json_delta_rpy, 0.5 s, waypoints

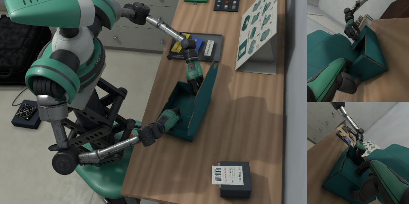R 464 -94 71, 26 34 -91, 18 90 39, 52, tips 15 13 124, 24 80 125, 6 80 125, -10 40 66, -21 39 59. L 515 132 32, 37 -25 -89, -13 94 -32, 4, tips 17 -47 118, 24 -62 125, 6 -69 126, -10 -42 55, -22 -42 51. Base. Camera 744 -859 1290, -26 56 -79, 95 29 -11

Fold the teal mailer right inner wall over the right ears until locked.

{"right": {"position": {"x": -0.5, "y": 2.6, "z": -8.6}, "rotation": {"roll": -4.8, "pitch": -2.0, "yaw": -1.0}, "grip": 0.53, "thumb": {"thumb_x": 0.1, "thumb_y": 0.3, "thumb_z": 0.0}, "index": {"index_x": 0.2, "index_y": -0.5, "index_z": 0.1}, "middle": {"middle_x": 0.0, "middle_y": -1.6, "middle_z": 0.0}, "ring": {"ring_x": 0.0, "ring_y": 0.0, "ring_z": -0.2}, "little": {"little_x": 0.2, "little_y": 0.0, "little_z": 0.0}}, "left": {"position": {"x": 0.1, "y": -0.7, "z": -2.5}, "rotation": {"roll": 0.5, "pitch": -0.1, "yaw": 0.4}, "grip": 0.00, "thumb": {"thumb_x": 9.1, "thumb_y": -24.3, "thumb_z": -15.0}, "index": {"index_x": -2.9, "index_y": 16.3, "index_z": -6.1}, "middle": {"middle_x": -0.8, "middle_y": 23.7, "middle_z": -10.6}, "ring": {"ring_x": -1.3, "ring_y": -1.0, "ring_z": 1.3}, "little": {"little_x": 0.4, "little_y": 0.0, "little_z": 0.0}}}
